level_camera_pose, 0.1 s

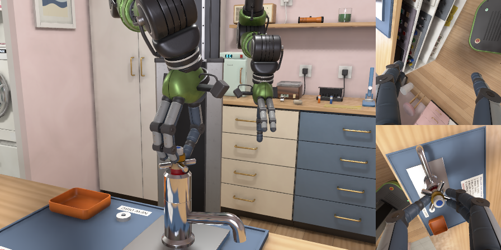R -17 187 607, -12 98 -16, -58 -19 -79, 29, tips 0 -23 145, 12 22 147, -12 23 147. L 214 253 1007, -2 90 -44, 3 44 90, 126, tips 0 75 145, 12 -74 147, -12 -74 147. Base. Camera 375, 0 22 97, 100 0 0
R496547402488598484442481421029t500500500i500500500m500500500 L553563502498590456503544590126t500500500i500500500m500500500 B500500500

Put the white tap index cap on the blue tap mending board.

R496545402491600497404490473029
